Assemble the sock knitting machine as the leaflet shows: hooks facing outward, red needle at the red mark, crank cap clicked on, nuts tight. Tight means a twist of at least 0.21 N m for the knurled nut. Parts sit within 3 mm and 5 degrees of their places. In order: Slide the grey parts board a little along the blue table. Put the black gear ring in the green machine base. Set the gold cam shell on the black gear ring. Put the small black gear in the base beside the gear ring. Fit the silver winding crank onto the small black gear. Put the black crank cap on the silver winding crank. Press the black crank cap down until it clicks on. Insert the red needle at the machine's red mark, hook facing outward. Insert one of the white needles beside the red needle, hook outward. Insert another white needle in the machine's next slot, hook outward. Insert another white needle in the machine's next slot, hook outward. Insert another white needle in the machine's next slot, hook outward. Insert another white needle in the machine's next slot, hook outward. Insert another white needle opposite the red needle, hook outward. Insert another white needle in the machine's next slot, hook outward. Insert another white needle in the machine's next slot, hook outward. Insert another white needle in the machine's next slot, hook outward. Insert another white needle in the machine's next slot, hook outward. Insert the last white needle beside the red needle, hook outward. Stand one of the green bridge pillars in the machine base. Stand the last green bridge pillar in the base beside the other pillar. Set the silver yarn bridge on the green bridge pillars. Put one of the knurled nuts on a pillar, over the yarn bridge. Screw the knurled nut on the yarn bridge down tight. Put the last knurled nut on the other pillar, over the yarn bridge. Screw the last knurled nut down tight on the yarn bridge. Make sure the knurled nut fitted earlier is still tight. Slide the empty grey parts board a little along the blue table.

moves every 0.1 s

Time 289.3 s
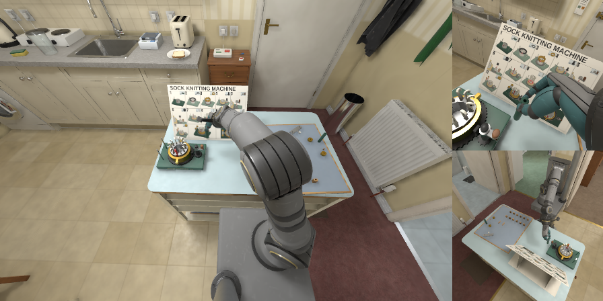C554 R475626375454589501502500600004t514527604i513549605m505538553e519551281

R418488499500490501500e459521502
R418488500501489501500e459525504
R419488499501489501500
R419488500500489501500
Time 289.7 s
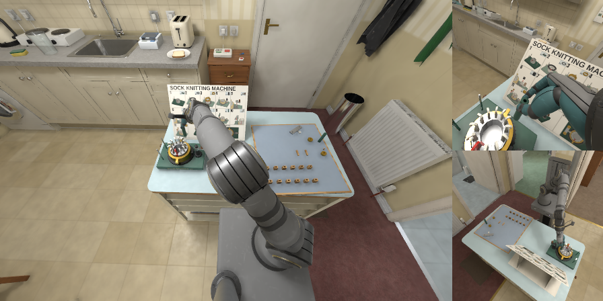C554 R448622375454588496490500600004t514527604i513549605m505538553e506558282

R421491500500490501500
R425496500500490501500
R438505499500492501500
R457514500500494501500
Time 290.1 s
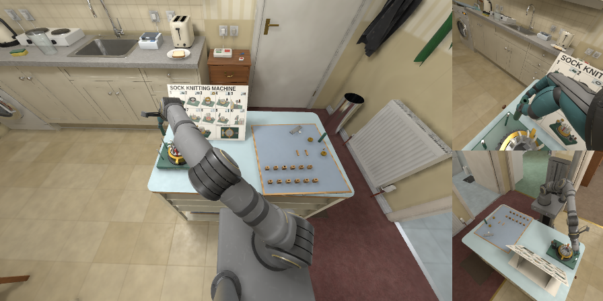C554 R424621375455589490480500598004t514527604i513549605m505538553e495570287

R476516501
R490512501
hold
hold
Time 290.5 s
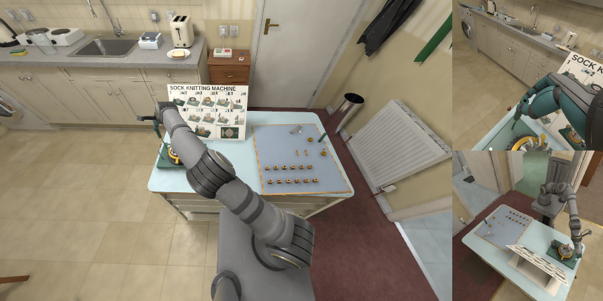C554 R420625375454588490478500597004t514527604i513549605m505538553e493575290

hold
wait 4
R502499500t501515495
hold
hold
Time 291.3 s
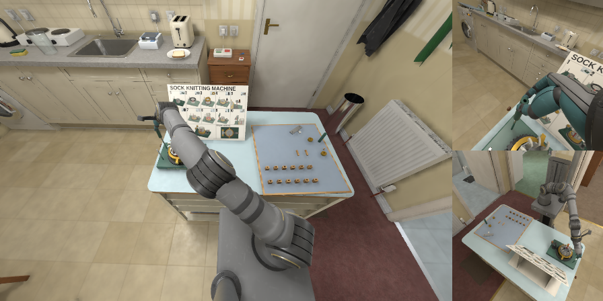C554 R420625375454588490478500598004t514527604i513549605m505538553e493575290

hold
R500499500503500499500
R499500500505500498500
R499501500505500498500
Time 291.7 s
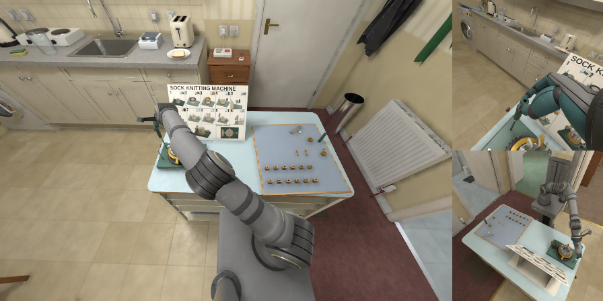C554 R420625375455589492478497597004t514527604i513549605m505538553e492575289

R500503500
R501504500
hold
R501503500
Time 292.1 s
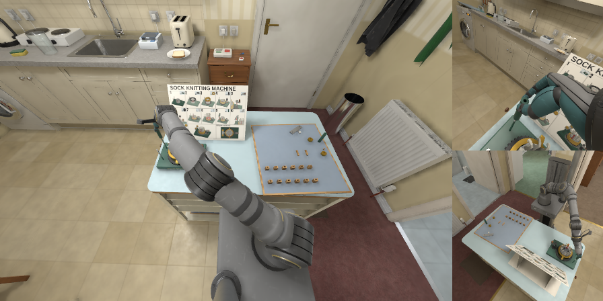C554 R419627375456590494478495597004t514527604i513549605m505538553e492575288

R501503500
R501504501t500515495
R501505501
hold
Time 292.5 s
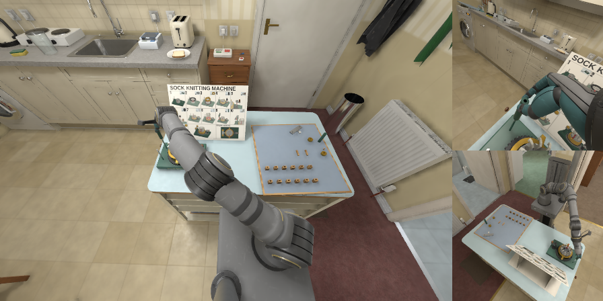C554 R419628375456590494478495597004t513527604i513549605m505538553e492576289

R501502500
hold
hold
hold
R501510500
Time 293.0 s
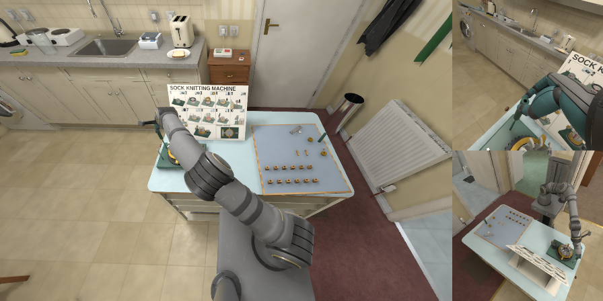C554 R419629375456590494478495597004t513527604i513549605m505538553e492576289

R501521500
R501531500
R502536500e495511504
R501537500
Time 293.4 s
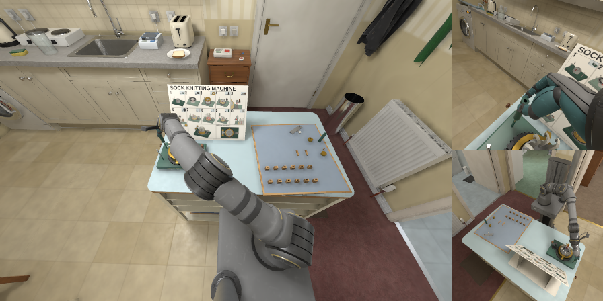C554 R419637375456590494478496597004t513527604i513549605m505538553e491578290

R502538501
R501532501
R502526501
R501515500
